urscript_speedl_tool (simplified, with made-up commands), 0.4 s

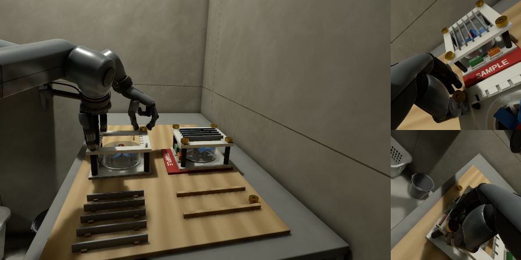R -258 234 560, 2 100 -1, -41 1 91, 26, tips 16 26 123, 25 68 124, 6 68 125, -13 40 66. L -162 234 735, 0 100 0, -91 0 -42, 26, tips 17 -26 123, 25 -68 125, 6 -68 125, -13 -40 66. Base. Camera 1171, 2 31 95, 100 -7 0

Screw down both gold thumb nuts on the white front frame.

right: speedl(in_tool([-0.001, -0.001, 0.006, -0.01, 0.00, -1.58]), a=5)
right: rq_move(212)
right: set_thumb([0.000, 0.011, 0.000])
right: set_index([0.000, -0.005, 0.000])
right: set_middle([0.000, -0.016, 0.000])
right: set_ring([0.000, 0.000, 0.000])
left: speedl(in_tool([0.000, -0.001, 0.005, -0.01, 0.01, -1.56]), a=5)
left: rq_move(212)
left: set_thumb([0.000, -0.007, 0.000])
left: set_index([-0.001, 0.016, 0.000])
left: set_middle([0.000, 0.014, 0.000])
left: set_ring([0.000, 0.000, 0.000])
set_base([0.000, 0.000, 0.000])
